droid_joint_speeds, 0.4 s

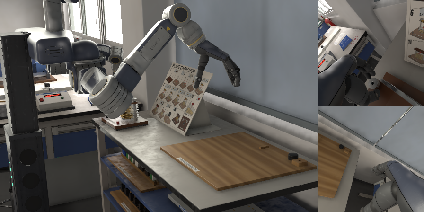R joints 90 91 -48 92 82 -97 14, 400 -490 360, 0 0 -100, 97 -26 0, 96, tips 15 -12 123, 21 106 124, 4 106 125, -13 107 122, -28 104 102. L joints 80 101 -106 96 61 -68 89, 453 514 139, 0 0 -100, -46 -89 0, 32, tips 15 -23 124, 23 -70 126, 6 -70 126, -10 -40 65, -22 -39 59. Torso joints 615. Base. Camera -310 -1741 651, 37 90 -24, 92 -40 -5

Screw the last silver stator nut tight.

[0.01, 0.00, 0.01, 0.00, 0.00, 0.00, 0.00, 0.00, 0.000, 0.000, 0.000, 0.000, 0.000, 0.000, 0.000, 0.000, 0.000, 0.000, 0.000, 0.000, 0.000, 0.000, 0.000, -0.65, -0.14, 0.03, -0.71, 0.37, -1.15, 1.34, 0.66, 0.000, 0.000, 0.000, 0.000, 0.000, 0.000, 0.000, 0.000, 0.000, 0.000, 0.000, 0.000, 0.000, 0.000, 0.000, 0.000, 0.000, 0.000, 0.000]
